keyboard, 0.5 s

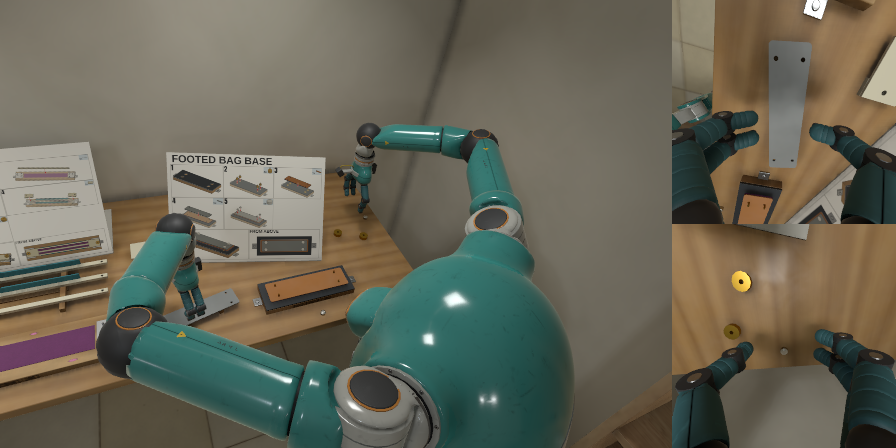R 174 811 1037, 0 100 1, -36 -1 93, 68, tips 0 -43 146, 12 42 146, -12 41 147. L -240 831 603, 0 100 1, -58 -1 81, 51, tips 0 35 132, 12 -33 133, -12 -33 133. Base. Camera 1700, 9 66 74, 99 -14 0

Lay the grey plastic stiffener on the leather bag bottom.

L> a3 f42 w1
